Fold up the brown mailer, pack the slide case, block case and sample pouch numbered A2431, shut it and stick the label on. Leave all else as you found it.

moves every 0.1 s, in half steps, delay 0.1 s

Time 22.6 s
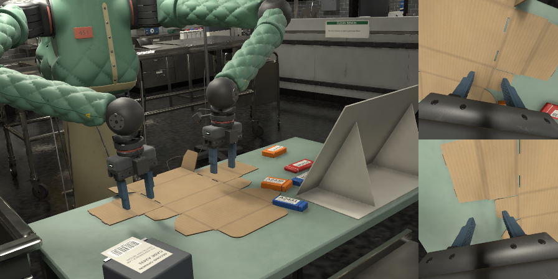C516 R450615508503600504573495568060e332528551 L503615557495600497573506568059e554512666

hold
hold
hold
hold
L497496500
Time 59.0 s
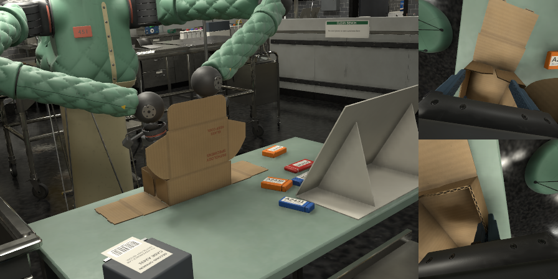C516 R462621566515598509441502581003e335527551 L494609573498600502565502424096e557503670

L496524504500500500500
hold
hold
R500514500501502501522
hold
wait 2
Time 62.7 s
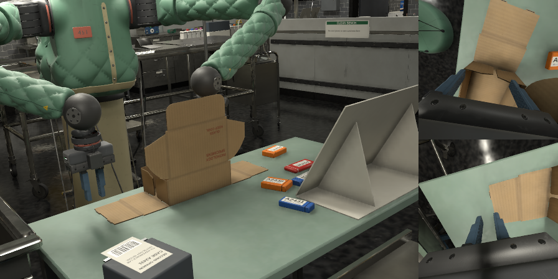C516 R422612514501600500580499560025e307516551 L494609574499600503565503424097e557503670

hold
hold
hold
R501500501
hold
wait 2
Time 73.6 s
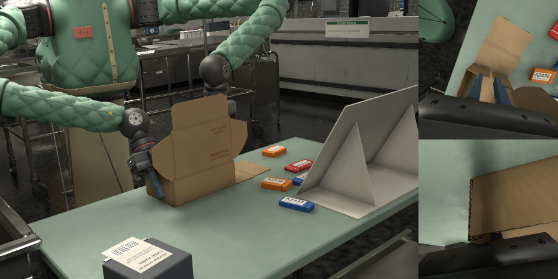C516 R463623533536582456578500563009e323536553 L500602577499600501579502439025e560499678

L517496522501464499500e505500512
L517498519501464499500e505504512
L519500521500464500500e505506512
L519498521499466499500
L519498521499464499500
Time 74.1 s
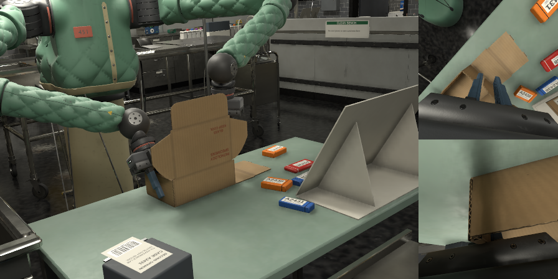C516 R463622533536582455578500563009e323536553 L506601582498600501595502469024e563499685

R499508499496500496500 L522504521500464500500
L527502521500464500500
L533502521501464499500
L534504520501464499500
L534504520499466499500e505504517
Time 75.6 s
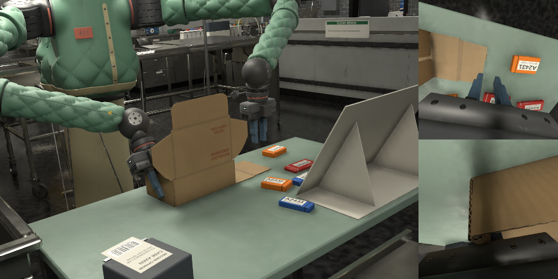C516 R463622533536582455578500563009e323536553 L533609598500600500578500562024e570502708

L497512503
hold
hold
L501528501499500499475
L504556502500498497500
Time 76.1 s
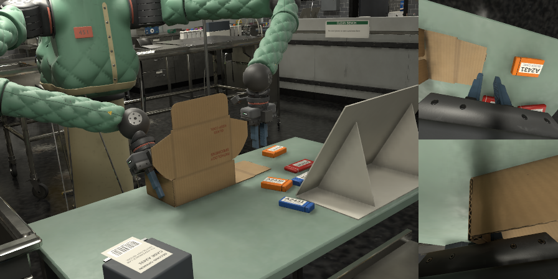C516 R463622533536582455578500563009e323536553 L533613598500600500578500563024e570504707

L501560501
L497544500
L496530501e494514476
L494518500
L489506494
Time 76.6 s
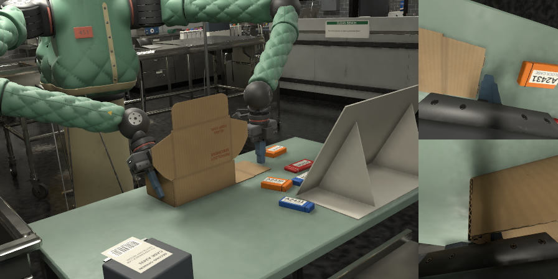C516 R463622533536582455578500563009e323536553 L534627598501600500577499564000e569509703

L485500489
L488500489
L492498494
L494492497497500503500
L494488497494500505500
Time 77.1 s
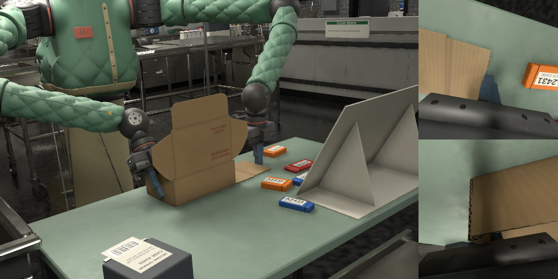C516 R463622533536582455578500563009e323536553 L532627597501600500577499564000e569510701

L496484498493500507500
L494482500493500507500
L493482498492500510500
L492482497489500512500
L490478495484500518500
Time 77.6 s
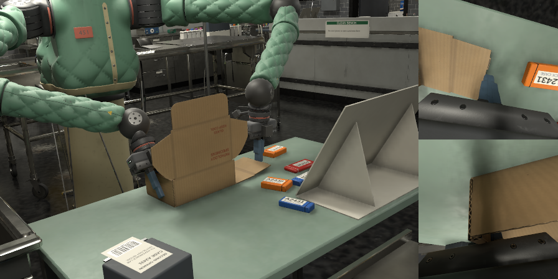C516 R463622533536582455578500563009e323536553 L532624596493600494577509563000e570510706

L487474495480500523500
L486468494476500527500e505514541
L485464489473500530500e505514544
L477468483473500530500e503520533
L469478477474500531500
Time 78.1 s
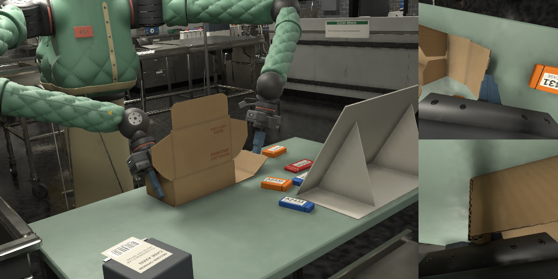C516 R463622533536582455578500563009e323536553 L529617594471593476572538559000e572512718

L458488465474500531500
L451498461473500530500
L458512468473500530500
L470526479476500527500
L479532486484500518500
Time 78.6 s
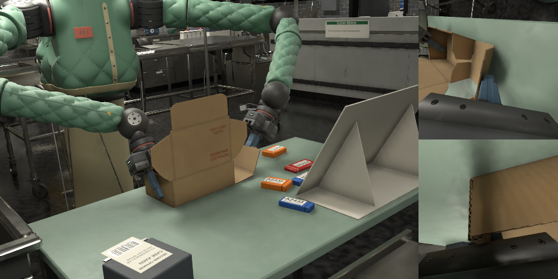C516 R462622533536582455578500563009e323536553 L520617587448574457557567547000e571522723

L492524497
R501506501 L494500500
L494482500e499498487
L494480500e499496487
L497490500500500500500e498504486
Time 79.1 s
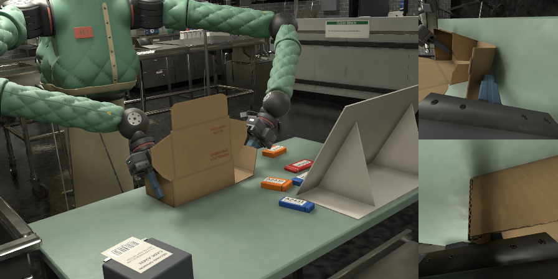C516 R462622533536582455578500563009e323536553 L518619585444569453553573543000e570528724

L497496500e498508486
Le498508486
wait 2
L497496500500500500540
L497496500500500500540
L497496500500500500540
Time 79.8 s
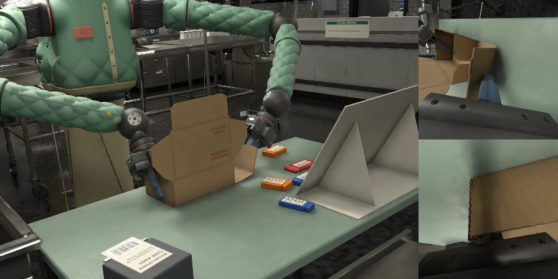C516 R462622533536582455578500563009e323536553 L518619585444568453553573543000e571527724

L497496500500500500540
hold
hold
L493494498
L480478483497496497500
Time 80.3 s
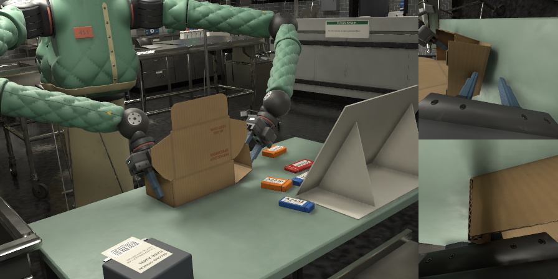C516 R462622533536582455578500563009e323536553 L518619585444568453553573543045e571527724

L465462467493490493500
L457460455489482488500
L457466450487478485500e500452441
L464474457487480485500e499446436
L472482469489484488500e496464445
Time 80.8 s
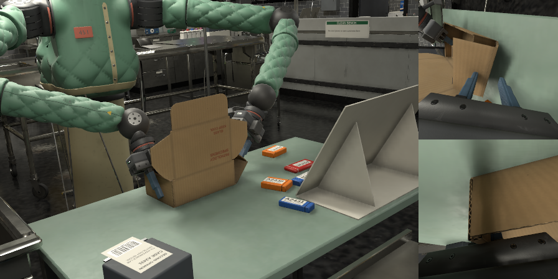C516 R462622533536582455578500563009e323536553 L510612577454568442553573544045e571520717

L477490478492486491500e496492466
L476490479492488491500e494526478
L478490479492488488500
L481486479491484487500
L486482478488480484500
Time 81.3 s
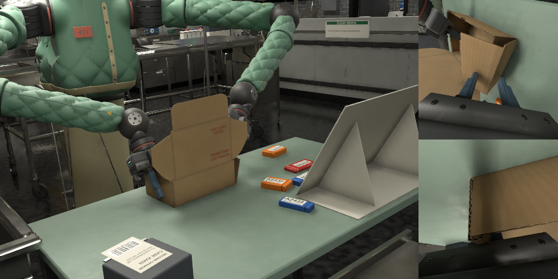C516 R463622533536582455578500563009e323536553 L504609570467566432554572544045e570520712

L488492481490478480500
L494506484490478474500
L496512487499482469500
L499512490507488466500
L499506493508492474500
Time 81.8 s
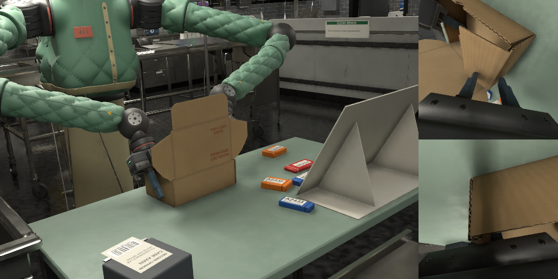C516 R463622533536582455578500563009e323536553 L502608565492563423558566548045e566538711

hold
hold
L497502503512500486500e496486463
L497506500523500474500
L493508495527500470500
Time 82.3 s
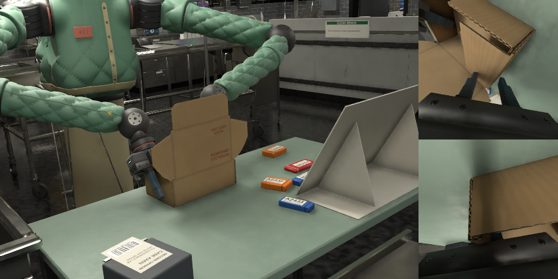C516 R463622533536582455578500563009e323536553 L502610564507568427566551555045e565538705

L496512498525500472500e484482428
L497514500527500470500e482482427
L500516503527500470500e479490430
L504524507527500470500e476496432
L508526509523500471500e476496438
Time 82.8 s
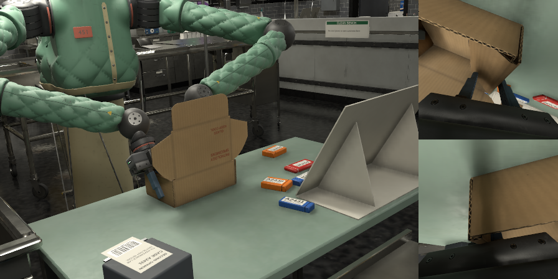C516 R463622533536582455578500563009e323536553 L502613563528578445576517562045e561533689

L509524510515500481500e484502461
L511518512
L509510510
hold
L499498501
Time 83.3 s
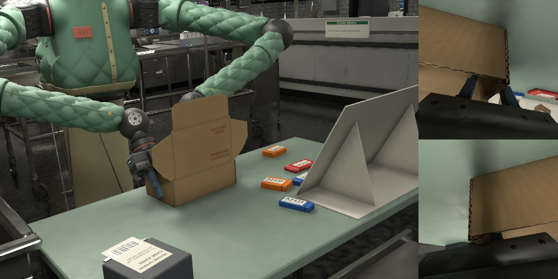C516 R463622533536582455578500563009e323536553 L504619566539579453577499563045e559532683

hold
L497498500500500500461
L497498503
L498500504500498500500
L497500506
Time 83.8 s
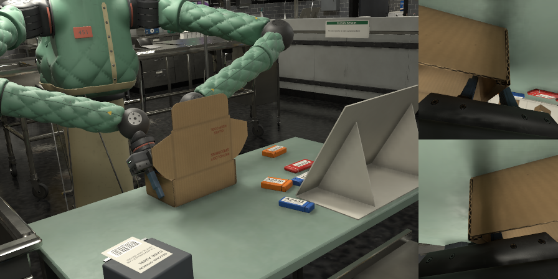C516 R463622533536582455577500563009e323536553 L504619566538580453578500563041e559532683

hold
L500504506
hold
L494506503
L494508503
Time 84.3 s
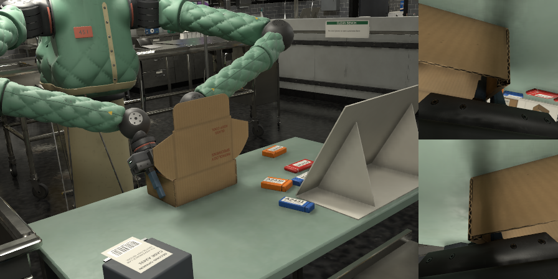C516 R463622534536582456577500563009e323536553 L505619566539579453577500564009e559532683

R497510494 L494516503
R500516494 L494524503
R500520494493500495500 L494532503
R503526494 L496538501
R503532494 L497542500
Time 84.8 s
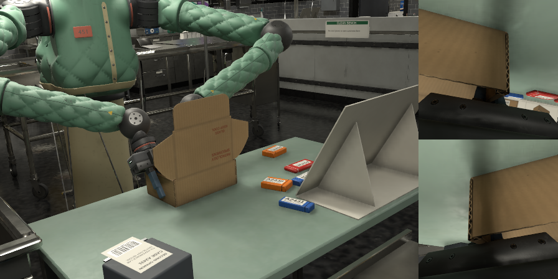C516 R463623534536582456577500563009e324536553 L505621567539580454577499564009e559533683

R506536495493498495500 L497542500
L497540497e491520490
hold
L499536496
hold
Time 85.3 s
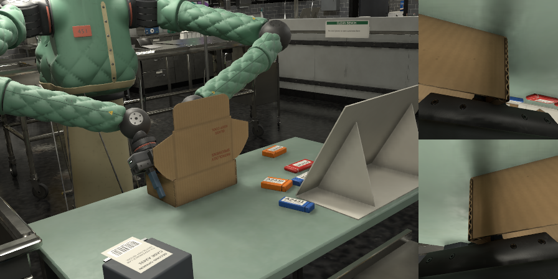C516 R463623534536582456577501564009e325537553 L504623567537582456577500564009e558534682

hold
R506536495495498494517 L500536497493500493540
L500536497493500493540
L500536497492500494540
L500536497492500494537
hold
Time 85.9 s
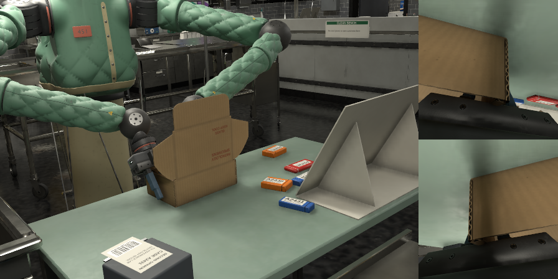C516 R464623534536583457576500564026e325537553 L504623567535583456577501563047e558534682

L503532497
R505530490 L503528497
R506518492 L504516499492498488500
R507504493 L506502500
R509490495 L507488502
R507474499e501494499 L506472503
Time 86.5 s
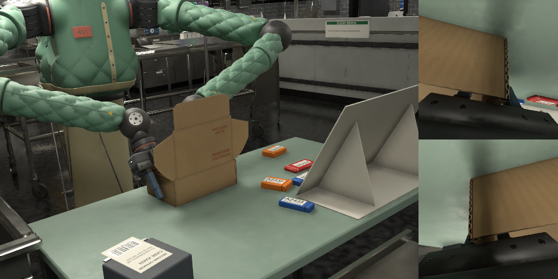C516 R464623534536583457576500565026e325537553 L504623567535583456577500563049e559534683

R503440506e497474494 L501440504e506476500
R498406507e492458491 L495408507e508460500
R487392504497492500500e488442489 L494394505e507456499
R479398500498482507500e482432489 L497392503499498499500e506456497
R473420494501474513500 L497392497501498501500e506456497
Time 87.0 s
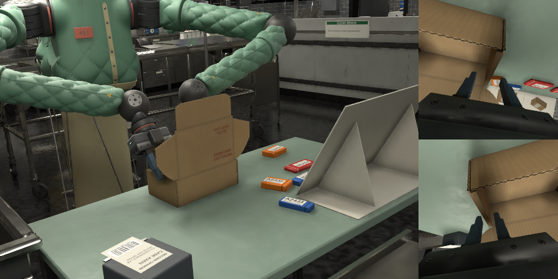C516 R465606534539581455575501566026e321527551 L505606567539580454577500564052e562526685

R469448493503468516500 L500398494e504458496
R468456491502466517500 L502396493503498500500e503454492
R465456494501466516500 L503396497504498502500e500456492
R463454495502466517500 L501392499e500454494
R465452497503466516500 L499392499501498501500e500458494
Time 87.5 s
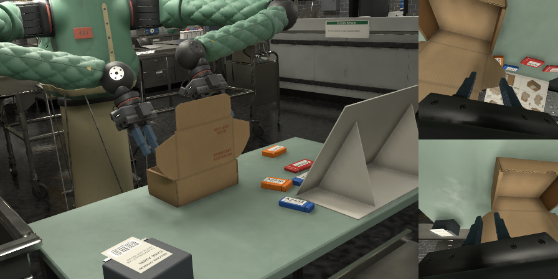C516 R458591532538586466555508583026e313510550 L505581566539581456576499565052e564512687

R465456497503466516500 L499396499503498500500e498462489
R463456495502464517500 L500396494504498502500
R465458494502466517500e499490501 L511406482507496505500e493462480
R465454491501466516500e493476501 L524412467508494506500e486462470
R471464491501466516500e503474500 L541440447512494508500e484476461
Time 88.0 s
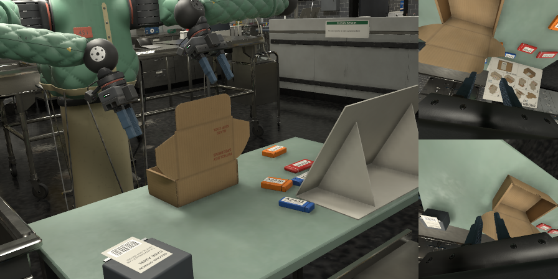C516 R448578531533592481521513597026e306498551 L507550564537583459575499566052e564500686

R481466485501466516500 L553472433515492511500e477492445
R495480480502466517500 L559492425515490511500e473502438
R508486474502464517500 L562498422515490511500e467502428
R514492471502464517500 L560500424515492511500e463508423
R517492468502466517500 L562498422515492511500e456508416
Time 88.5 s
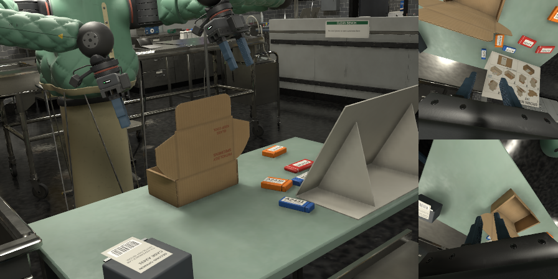C516 R445571526523597492487512598026e309492551 L521542546532591474570496572052e559495675

R517494468501466516500 L559500425515490511500e451508413
R517494468501466516500 L557504426515490511500e444512408
R514492468501466516500 L551524435514492509500e441518411
R516494470501466516500 L544552444512492508500e439532415
R517492468499466517500 L529578463507494505500e452550433
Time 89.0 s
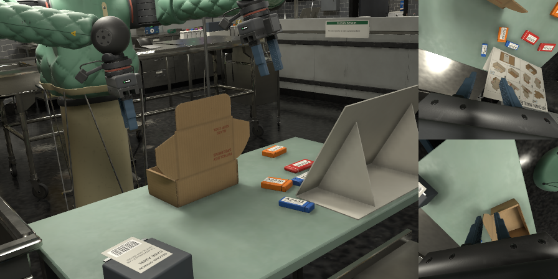C516 R449570517511599499457506590026e323491550 L536543526523597489565493576052e547496656

R517492468501468516500 L513596485504498502500e467554454
R509496483501480510500 L506606497503498500500
R500498497 L504602499501498501500
L499602499
L499602499501500501500e466560466
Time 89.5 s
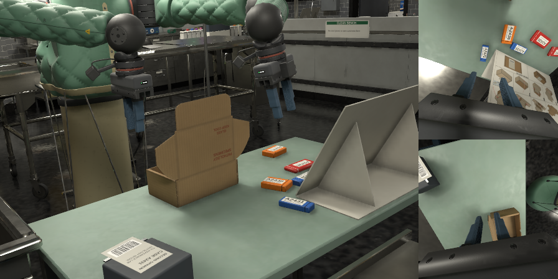C516 R453569510499600502436498577026e334490550 L542570519519598497562490578052e542508648

L500602497503498500500e459560461
L502602496503498500500e455560460
L500604500
L500600500
L499586501500500500500
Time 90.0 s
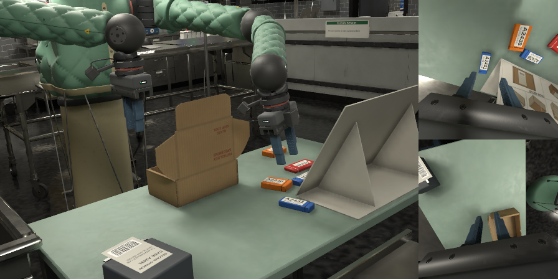C516 R453569510499600501436498577026e334490550 L543596518518598499561489578052e537521645

L499566501
L499532501
L497508503
L497496503
hold
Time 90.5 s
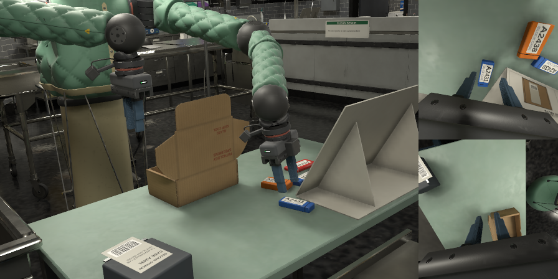C516 R453569510499600501436498577026e334490550 L543614518518598500561489578052e534530643

hold
hold
L497524500501500501500e461522468
L497550500500500503500e455534465
L497552500
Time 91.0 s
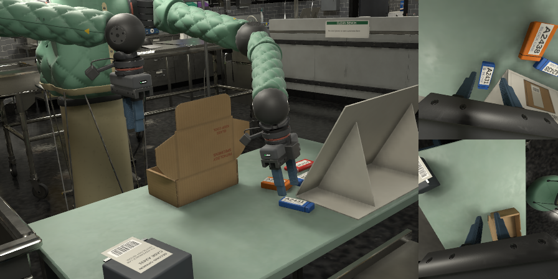C516 R453569510499600501436498577026e334490550 L542618518517598500561489578052e533530642

L499536501
L497516503
hold
hold
hold
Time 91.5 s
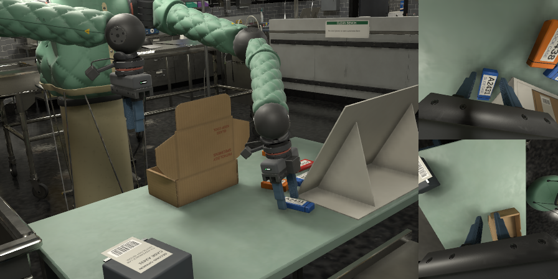C516 R453569510499600501436498577026e334490550 L543625518517599500561490578052e531535641

L499498501500500500477
hold
hold
hold
hold
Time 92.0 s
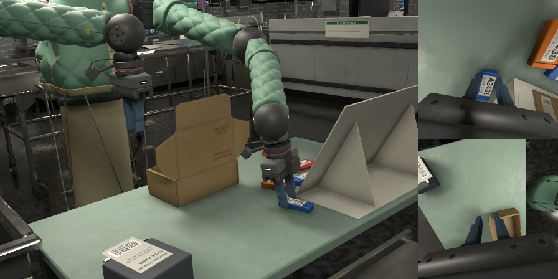C516 R453569510499600501436498577026e334490550 L543625517517599500561490578032e530535641

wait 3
L497488503
L497454503
L496418504
L491394508e505460493
L484388515e509454498
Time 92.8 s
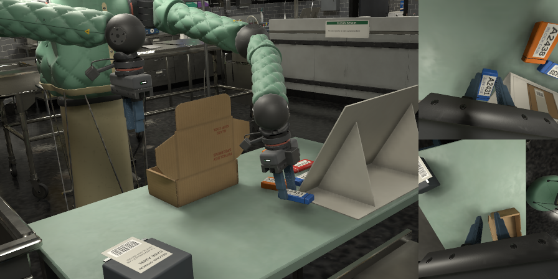C516 R453569510499600501436498577026e334490550 L542617518517599499561490578032e533531643

L475390520501502501500e508458500
L469396523501502504500e507462499
L466396522501502504500
R499498501 L466394522501504504500
L463394525
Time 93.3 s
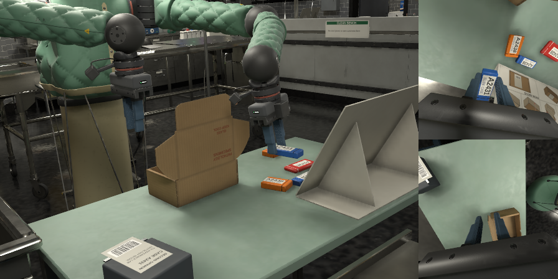C516 R453569510499600501436498577026e334490550 L536589523515599499562491578032e542516649

L465396527501502501500e501462499
L463396525501502501500e497462494
L465396524501504504500e496466493
Re520514501 L465394524e496464493
L463398525501502504500e495468494
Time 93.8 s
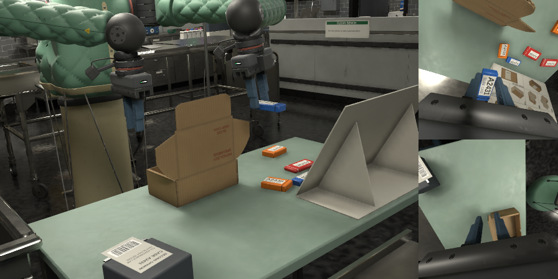C516 R453569510499600501436498577026e334490550 L527561529513599499565492575032e547504655

L460400528501504504500e495470494
L453404532501504504500e493466493
L437428544501504504500
L421448553501506504500
L414474559501508507500
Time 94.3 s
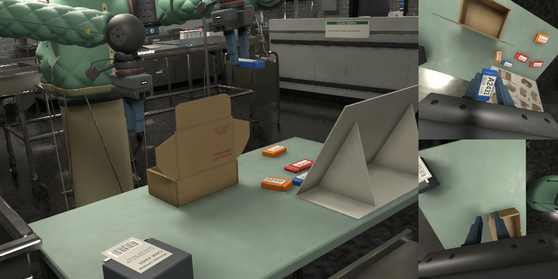C516 R453569510499600501436498577026e334491550 L515536538509600499568494573032e549494659

L409492563501508507500e504510504
L409510563502508509500
L412524561502508509500
L431556546
L453584532501504504500e500548497
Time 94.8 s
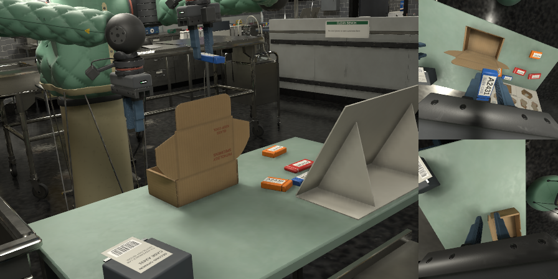C516 R453569510499600501436498577026e334490550 L492536554503600500573498568032e553496664

L469604520
L481606512
L485606511
L485604511499502501500e493554493
L487604509
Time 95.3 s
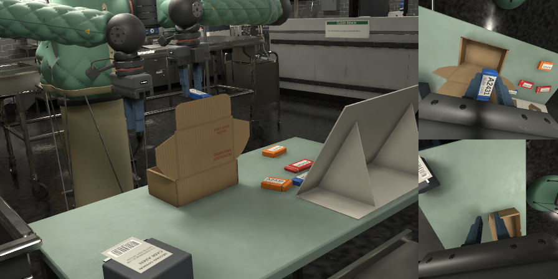C516 R453569510499600501436498577026e334491550 L485560559501600500575499566032e554509665

L485604508
L484604503500500503500
L483600496e480554481
L484582485
L481562476
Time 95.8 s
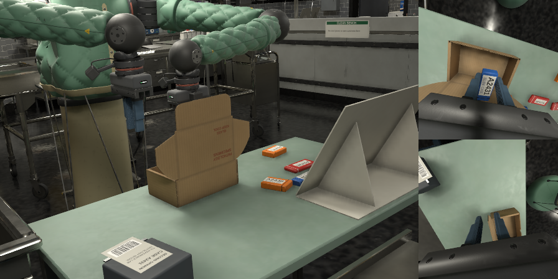C516 R453569510499600501436498577026e334491550 L482589561499600500575500566032e552523665

L490532482
hold
L499494501
hold
hold
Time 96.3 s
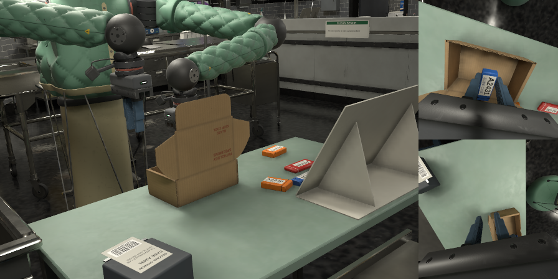C516 R453569510499600501436498577026e334490550 L479600557499600500575500566032e549527662

hold
L497532506501502499500
L494566511
L494584511499502499500e482544489
L497578506e482540489
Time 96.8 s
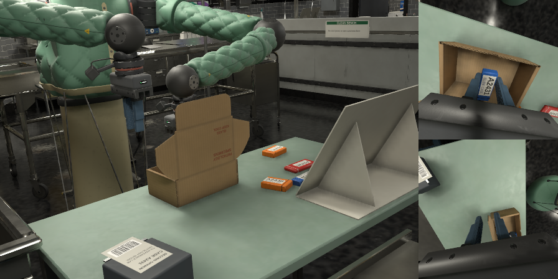C516 R453569510499600501436498577026e334490550 L479607558500600501576500565032e548531662

L497562503e482538489
L499542501e484528488
L499524501
L497512503
L499506501
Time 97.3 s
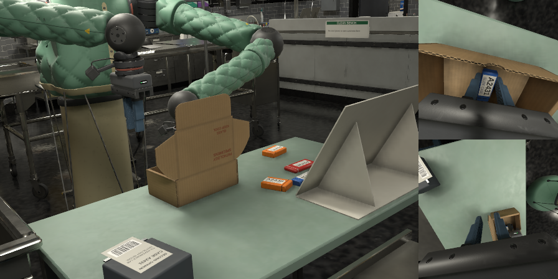C516 R453569510499600501436498577026e334490550 L479623558500600500576500565032e546537661

L499506501
hold
hold
hold
L499498501500500500505
hold
